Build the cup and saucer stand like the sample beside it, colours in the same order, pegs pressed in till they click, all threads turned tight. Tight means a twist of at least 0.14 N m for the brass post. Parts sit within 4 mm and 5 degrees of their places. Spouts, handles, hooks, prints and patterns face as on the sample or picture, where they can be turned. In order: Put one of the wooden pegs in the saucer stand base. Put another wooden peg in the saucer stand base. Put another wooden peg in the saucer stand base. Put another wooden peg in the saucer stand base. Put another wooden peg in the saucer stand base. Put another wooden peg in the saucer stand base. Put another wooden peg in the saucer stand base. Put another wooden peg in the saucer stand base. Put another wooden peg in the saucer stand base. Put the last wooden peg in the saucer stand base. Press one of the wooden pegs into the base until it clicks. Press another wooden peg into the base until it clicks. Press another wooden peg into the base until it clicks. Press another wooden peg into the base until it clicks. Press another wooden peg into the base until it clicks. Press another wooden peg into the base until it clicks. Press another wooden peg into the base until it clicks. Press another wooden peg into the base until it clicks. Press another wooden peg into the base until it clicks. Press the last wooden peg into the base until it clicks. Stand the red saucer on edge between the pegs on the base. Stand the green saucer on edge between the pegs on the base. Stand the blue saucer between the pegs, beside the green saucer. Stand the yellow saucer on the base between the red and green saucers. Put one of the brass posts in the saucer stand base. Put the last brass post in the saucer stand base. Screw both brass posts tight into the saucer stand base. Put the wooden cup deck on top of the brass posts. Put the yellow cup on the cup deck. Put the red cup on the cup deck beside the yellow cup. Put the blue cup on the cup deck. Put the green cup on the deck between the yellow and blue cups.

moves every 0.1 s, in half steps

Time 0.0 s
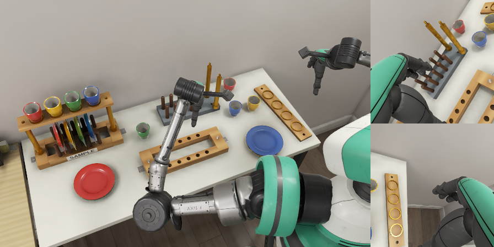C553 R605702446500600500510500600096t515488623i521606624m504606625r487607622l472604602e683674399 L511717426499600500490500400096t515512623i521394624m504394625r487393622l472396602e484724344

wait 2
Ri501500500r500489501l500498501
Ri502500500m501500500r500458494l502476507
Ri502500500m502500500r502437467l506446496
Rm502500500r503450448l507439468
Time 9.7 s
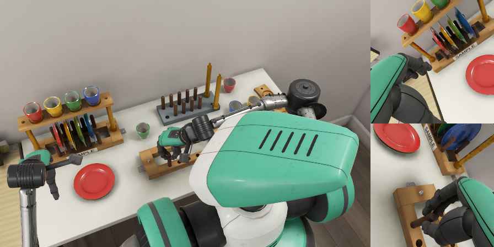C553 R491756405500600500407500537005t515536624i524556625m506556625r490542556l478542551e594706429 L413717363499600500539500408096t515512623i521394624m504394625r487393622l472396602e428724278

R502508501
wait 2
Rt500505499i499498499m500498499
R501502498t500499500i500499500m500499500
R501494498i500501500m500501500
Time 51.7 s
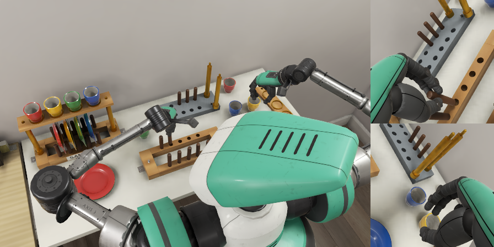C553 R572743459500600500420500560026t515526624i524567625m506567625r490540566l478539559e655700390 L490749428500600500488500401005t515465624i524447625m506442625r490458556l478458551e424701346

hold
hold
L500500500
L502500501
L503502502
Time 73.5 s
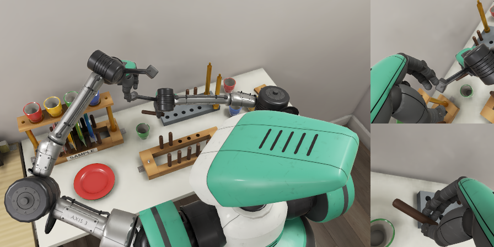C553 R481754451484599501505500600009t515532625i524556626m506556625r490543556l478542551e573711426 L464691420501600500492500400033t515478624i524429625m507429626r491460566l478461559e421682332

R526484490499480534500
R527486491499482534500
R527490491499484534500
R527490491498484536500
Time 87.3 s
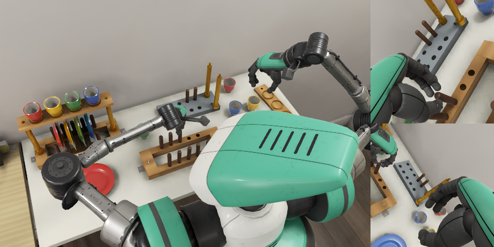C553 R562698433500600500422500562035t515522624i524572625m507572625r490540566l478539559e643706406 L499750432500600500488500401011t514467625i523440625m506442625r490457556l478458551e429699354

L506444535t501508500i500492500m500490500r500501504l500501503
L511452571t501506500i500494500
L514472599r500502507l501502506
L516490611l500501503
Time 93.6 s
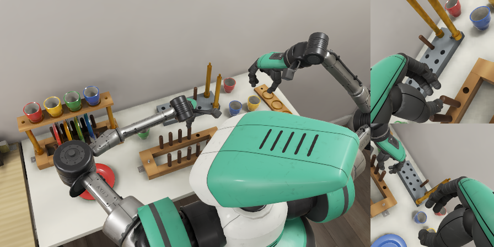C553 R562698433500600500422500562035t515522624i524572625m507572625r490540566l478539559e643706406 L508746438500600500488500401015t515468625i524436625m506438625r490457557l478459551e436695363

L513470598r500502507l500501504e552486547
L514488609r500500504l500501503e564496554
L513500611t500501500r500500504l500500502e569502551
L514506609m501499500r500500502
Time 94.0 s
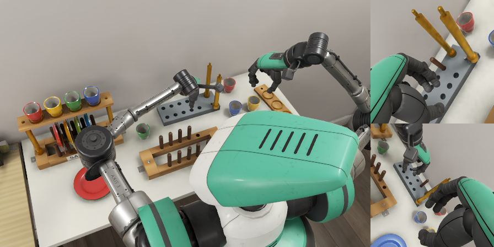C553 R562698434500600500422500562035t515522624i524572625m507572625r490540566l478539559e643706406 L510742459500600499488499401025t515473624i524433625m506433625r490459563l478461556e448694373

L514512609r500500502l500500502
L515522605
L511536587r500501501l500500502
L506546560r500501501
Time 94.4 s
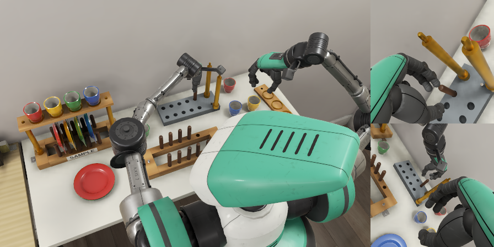C553 R562698433500600500422500562035t515522624i524572625m507572625r490540566l478539559e644706406 L513747480500600499488499401025t515473624i524433625m507432625r490459565l478461558e468699382

L501534531r500501501l501500501
hold
hold
hold
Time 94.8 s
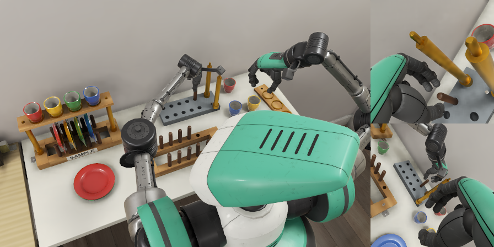C553 R562698433500600500422500562035t515522624i524572625m507572625r490540566l478539559e644706406 L513751484500600499488499401025t515473624i524433625m507432625r490460566l479461559e473701384

L500516500t500497500i500503500m500502500
L500532500t500495500i500505500m500504500
L500536500t500495500i500505500m500504500
L500528500t500495500i500505500m500504500
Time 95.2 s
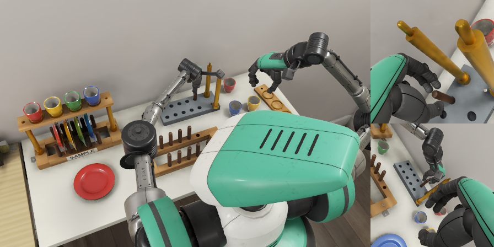C553 R562698433500600500422500562035t515522624i524572625m507572625r490540566l478539559e644706406 L513756484499600500488500401017t515469624i524438625m507436625r490460566l479460559e473704384

L500514500t500495500i500505500m500504500
Lt500495500i500505500m500504500
Lt500495500i500505500m500504500
Lt501500500i499501500m500504501
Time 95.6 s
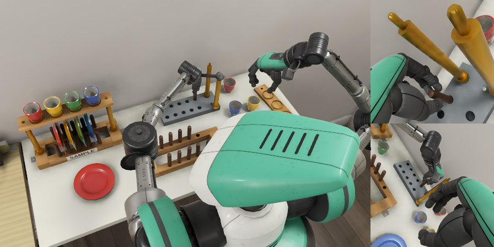C553 R562698433500600500422500562035t515522624i524572625m507572625r490540566l478539559e644706406 L513758484499600500488500401008t514465625i524442626m507440625r490460566l479461559e473705384

Lm500505500
Lt501494498i499504499m500501499
L498490499t500489496i499506498m499501498r500500498l500500499
L498480499t500489497r500500497l500500497
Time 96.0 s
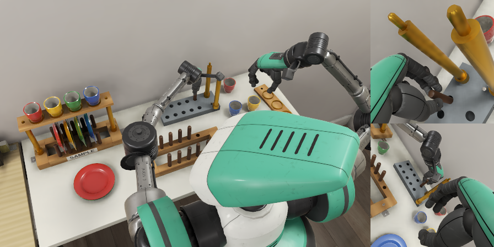C553 R562698433500600500422500562035t515522624i524572625m507572625r490540566l478539559e644706406 L513757484499600500488500401007t515464624i524443626m507442625r490460565l479461559e473705384

L500464500
L501456496t502492498m500503499r500500497l501500498e493474500
L502450471r500500497l501499498e462466491
L502452441l501499498
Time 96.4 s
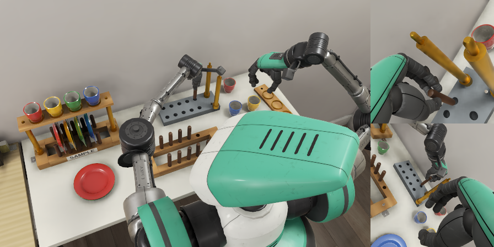C553 R562698433500600500422500562035t515522624i524572625m507572625r490540566l478539559e643706406 L514749482499600500488500401006t514463624i524443626m506442625r490460561l479460556e470700383

L502464416t502491498i499506498r500500497l500500498
L503478404t502490497l500500498
L504490400t502489497i499507498m500504498r500499497l500500498
L504496400l500499498e438482462
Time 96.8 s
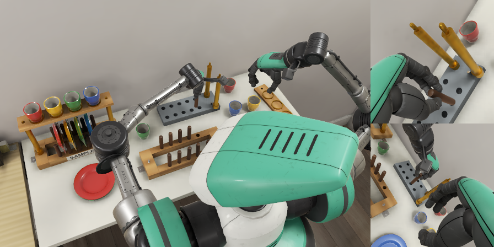C553 R562698433500600500422500562035t515522624i524572625m507572625r490540566l478539559e643706406 L514743464500600501488501401005t514463624i524443626m506442625r491460558l479460553e453696376

L504502402
L505506405r499499499l500499499
L503516417
L502522436
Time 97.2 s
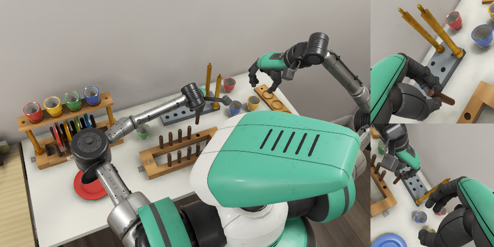C553 R562698433500600500422500562035t515522624i524572625m507572625r490540566l478539559e644705406 L515744447500600501488501401005t514463624i525443626m506442625r490459557l478459552e443694369

L502528461r500499499
L503530480
L502520491
hold
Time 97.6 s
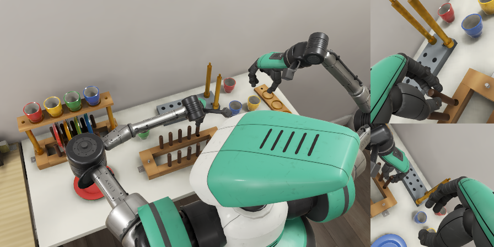C553 R562698433500600500422500562035t515522624i524572625m507572625r490540566l478539559e644705406 L516750439500600500488500401005t514463624i525443626m506442625r490458556l478458551e441697368

hold
L504502498
L507504498
L506506499
L503504500
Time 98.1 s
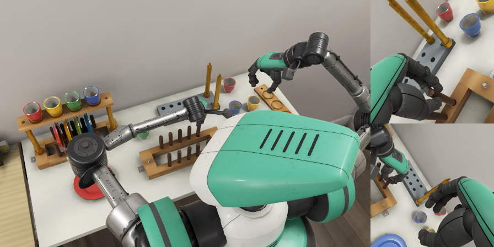C553 R562698433500600500422500562035t515522624i524572625m507572625r490540566l478539559e644705406 L516751439500600500488500401005t514463624i525443626m506442625r490458556l478458551e441697368

L500508500
L498512499e503498502
L497514498
L497512498
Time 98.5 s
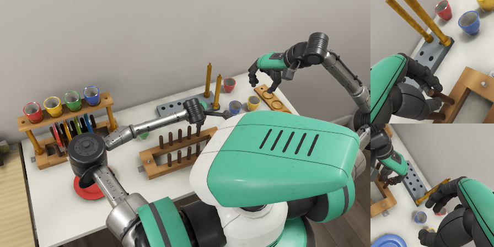C553 R562698433500600500422500562035t515522624i524572625m507572625r490540566l478539559e644706406 L516753439500600500488500401005t514463624i525443626m506442625r490458556l478458551e441697368

L497516498t503490496i498508497r500499500
L498520499
hold
L500508500
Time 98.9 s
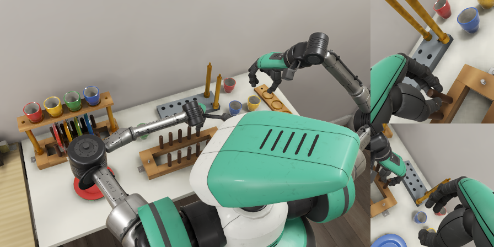C553 R562698433500600500422500562035t515522624i524572625m507572625r490540566l478539559e644706406 L516756439500600501488501401005t514463624i525444626m506442624r490457556l478458551e441698368

hold
hold
L498504499t502495499i499503499m500502500
L498502499t500500501i500501500m500501500
L500494500t500501500i500499500m500499500
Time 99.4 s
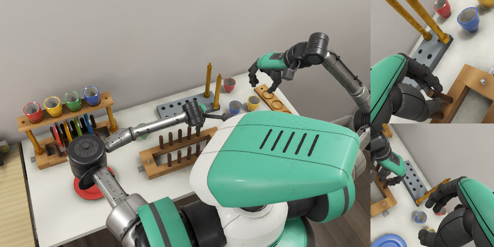C553 R562698433500600500422500562035t515522624i524572625m507572625r490540566l478539559e644706406 L516756439500600501488501401006t514464624i525444626m506442625r490457556l478458551e441698368

L500482500t500501500i500498500m500498500
L500460500t500501499i500498500m500497500
L500444497500502500500t500502500i500497500m500497500
L493446487504514501500t501508500i500490500m500492500r500501502l500501501
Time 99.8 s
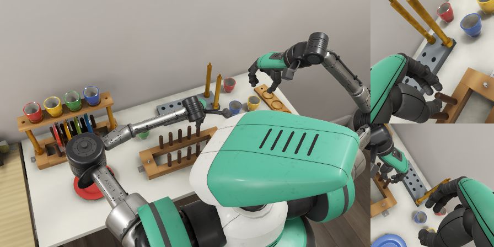C553 R562698433500600500422500562035t515522624i524572625m507572625r490540566l478539559e644706406 L516750439500600500488500401010t514465624i525442626m506440625r490457556l478458551e441696367

L484458478509526502500i499491499m500494500r500502506l500502505
L474472468511534499500i499494500r500501505l500501504e454492452
L471484462511536499500l500501502e448498443
L466492459510536497500r500500502l500500502e449506435
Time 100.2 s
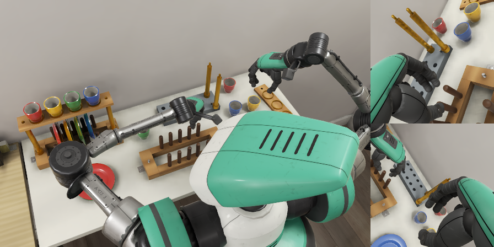C553 R562698433500600500422500562035t515522624i524572625m507572625r490540566l478539559e643706406 L511742433500600508466507406025t515473624i524433626m506433625r490459561l478460555e432694358

L468494460510536497500m500499501r500500502
L467498457508536496500
L467504457509536495500r500500502l501500502
L465502460509536495500
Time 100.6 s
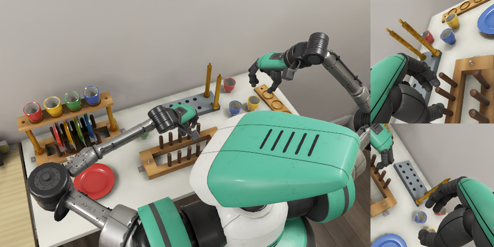C553 R562698433500600500422500562035t515522624i524572625m507572625r490540566l478539559e644706406 L505742424505599514444515419026t515473624i524433626m506432626r490459564l478460557e423697344

L465502460509536495500
L466502459508536493500r500501501l500500501
L466502459508536493500
L468502460508536493500r500501501l500501501
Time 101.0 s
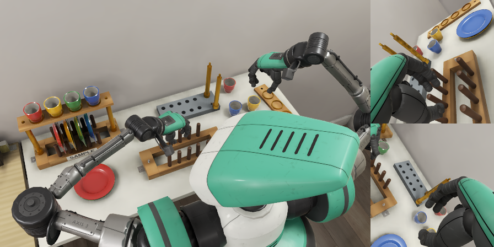C553 R562698433500600500422500562035t515522624i524572625m507572625r490540566l478539559e644706406 L498742416514597518426522437026t515473624i524433626m506432626r490459565l479460559e418700329

L466504462508536493500
L465504460507536490500
L468502463507534490500
L480500477505522494500
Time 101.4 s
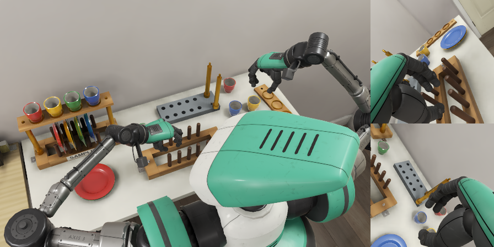C553 R562698433500600500422500562035t515522624i524572625m507572625r490540566l478539559e644706406 L491743408524595519414530459026t515473624i524433626m506432626r490460566l478461560e416704318

hold
hold
hold
hold
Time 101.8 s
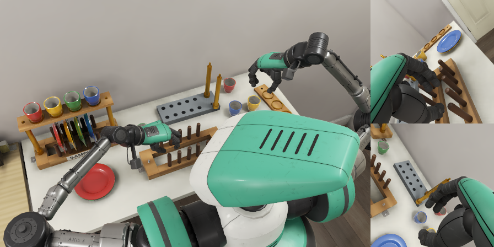C553 R562698433500600500422500562035t515522624i524572625m507572625r490540566l478539559e644706406 L490743407525595519413531462026t515473624i524433626m506432626r490460566l478461560e416705318

Lt501500500
Lt515495500i501487501m500495501r500500501
Lt539477492i502461497m500475504r499500517l500501504
Lt549458477i502444486m500442496r496473549l497492529
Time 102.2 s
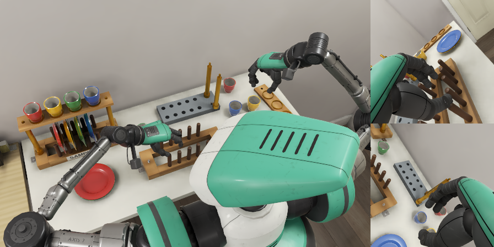C553 R562698433500600500422500562035t515522624i524572625m507572625r490540566l478539559e644706406 L490743407525595519413531462035t543461622i526406626m506416629r490461577l479462563e416705318

Lt535444462i501445475m498431482r493421546l488457544
Lt503442455m498443473r493402515l480426526
Lt489462470i500484487r496424483l482429499
Lt490484487i500493493m499494495r500477488l492465489
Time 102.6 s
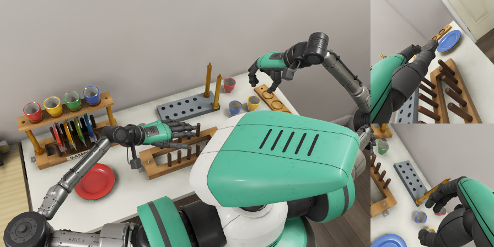C553 R562698433500600500422500562035t515522624i524572625m507572625r490540566l478539559e644706406 L490743407525595519413531462030t563401577i526362603m505349605r483366608l460394599e416705318

Lt496500501i497506506m499511508r500497497l498491493
Lt498514510i491537524m499546521r501524514l500503501
Lt489528514i491572527m500588502r504566510l507538511
Lt477540508i495578514m502590465r507591476l517570492
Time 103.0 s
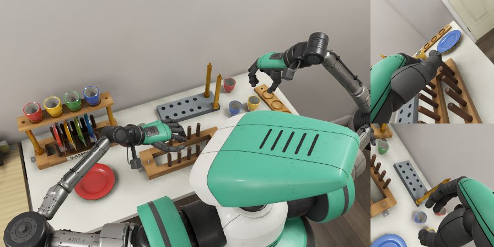C553 R562698433500600500422500562035t515522624i524572625m507572625r490540566l478539559e644706406 L490743407525595519413531462000t551417588i517412628m503422621r486411620l464409603e416705318

Lt469543496i499551502m503556454r506569452l517566467
Lt477530493r503528454l506536460
Lt486517494i500506499m501503490r501504478l504509476
Lt495504497m500501494r500500492l504500493
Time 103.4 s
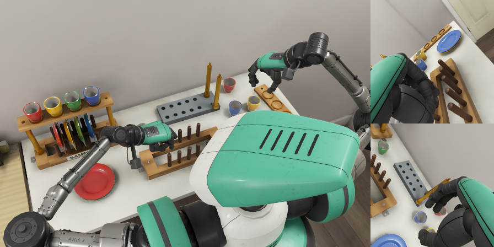C553 R562698433500600500422500562035t515522624i524572625m507572625r490540566l478539559e644706406 L490743407525595519413531462000t524453582i517447626m506456579r490460569l476462565e416705318

L500502500t497503499i500505498m500500495l501500495
L497514500l501499496
L496528499
L496530499e500502500
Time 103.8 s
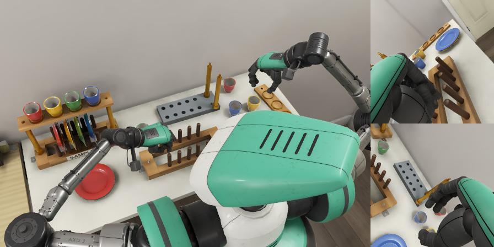C553 R562698433500600500422500562035t515522624i524572625m507572625r490540566l478539559e644706406 L490747407525595519413531462000t521456580i517454624m506456575r490460566l477461560e416706318

L497524498
L498520499i500498501
L500522500
L503528502
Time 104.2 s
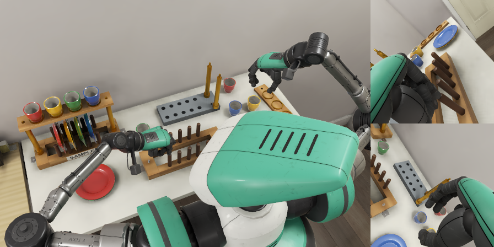C553 R562698433500600500422500562035t515522624i524572625m507572625r490540566l478539559e643706406 L489751407526595519413531462000t521456581i517452624m506456575r490460566l477461560e416706317

L503532502
L502528501
L500526500
hold
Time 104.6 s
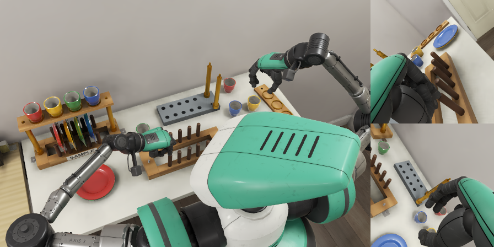C553 R562698433500600500422500562035t515522624i524572625m507572625r490540566l478539559e643706406 L490752407526594520413532462000t521456581i517452625m506456575r490460566l477461560e416707318

hold
L506526502
L512524504i499500500
L509514505
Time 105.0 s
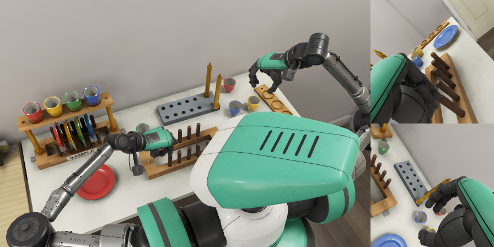C553 R562698433500600500422500562035t515522624i524572625m507572625r490540566l478539559e643706406 L491752407526594520413532462000t521456581i518455623m506456575r490460566l477461560e416707319

L504504501
L502492501i499496501
L506478502
L527474508
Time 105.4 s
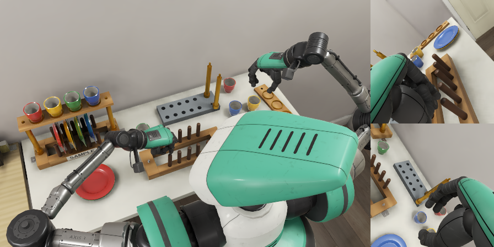C553 R562698434500600500422500562035t515522624i524572625m507572625r490540566l478539559e643706406 L491750408525595519413531462000t521456581i517454624m506456575r490460566l477461560e416707320

L546478515
L537496514i500498501e506492535
L515510507
L500520500500500500500
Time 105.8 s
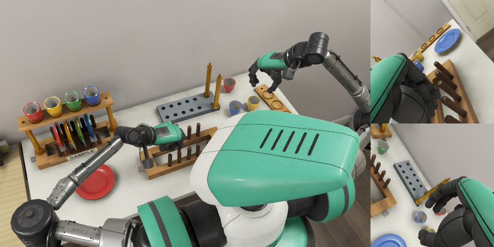C553 R562698434500600500422500562035t515522624i524572625m507572625r490540566l478539559e644706406 L498749410525595519413531462000t521456581i518453624m506456575r490460566l477461560e417706325

L498524499
L503532502
L509536505
L509534505
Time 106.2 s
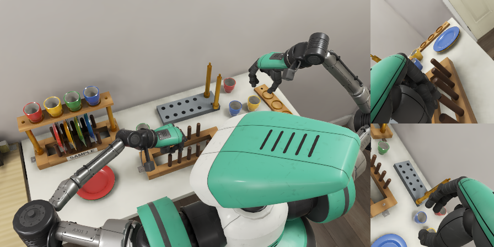C553 R562698433500600500422500562035t515522624i524572625m507572625r490540566l478539559e644706406 L499752411526595520413532462000t521456581i518453624m506456575r490460566l477461560e417708326

L508526503
L502514501
L498498499i499497501
L498486499
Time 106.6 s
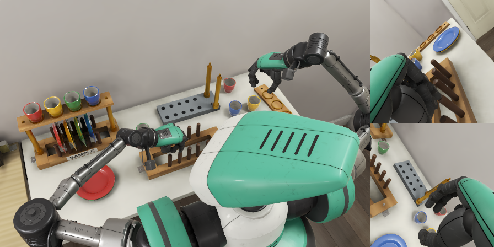C553 R562698433500600500422500562035t515522624i524572625m507572625r490540566l478539559e644706406 L499752411525595519413531462000t521456581i517453624m506456575r490460566l477461560e417708327

L504478501i499497501
L528474509
L549478518i500501500
L541494516i500501500e511490541
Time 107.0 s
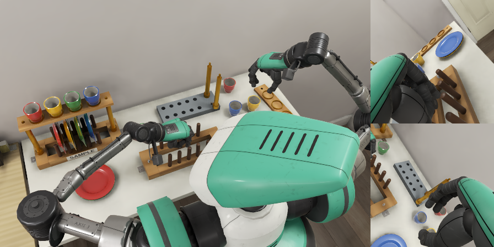C553 R562698433500600500422500562035t515522624i524572625m507572625r490540566l478539559e644706406 L506747413525595519413531462000t521456581i517452625m506456575r490460566l477461560e419706332

L517512508
L500520500
L497524498
L500530500
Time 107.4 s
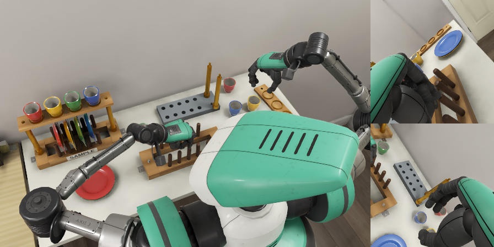C553 R562698433500600500422500562035t515522624i524572625m507572625r490540566l478539559e643706406 L507751414526595519413531462000t521456581i517453624m506456575r490460566l477461560e419706334

L505540504
L506538505
L506528502
L504516501
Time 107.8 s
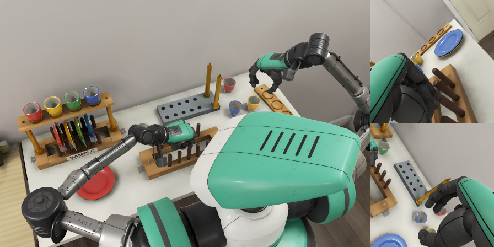C553 R562698433500600500422500562035t515522624i524572625m507572625r490540566l478539559e644706406 L508752415526594520413532462000t521456581i518456623m506456575r490460566l477461560e420708335

L501500498
L501488498
L504478501i499496501
L525474510i499497501
